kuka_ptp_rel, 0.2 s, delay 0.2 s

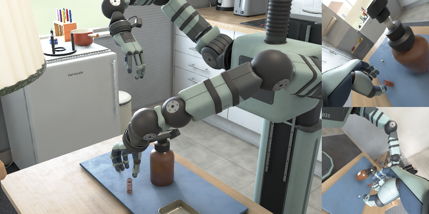R joints 155 44 41 97 37 -61 -98, 449 -193 1081, 0 1 -100, 10 100 1, 44, tips 12 11 104, 20 67 105, 5 67 106, -8 34 55. L joints 113 2 34 61 -8 -49 -73, 579 -29 884, 0 -1 -100, 0 100 -1, 31, tips 12 -17 105, 18 -61 105, 4 -61 105, -10 -61 102. Torso joints 645. Base. Camera 1004 659 1417, -56 -73 -40, -79 61 0

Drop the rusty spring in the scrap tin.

R: GRIP(43.8)
L: PTP_REL {A1 0.03, A2 0.12, A3 -0.05, A4 0.05, A5 -0.04, A6 -0.05, A7 -0.06}
L: GRIP(30.6)
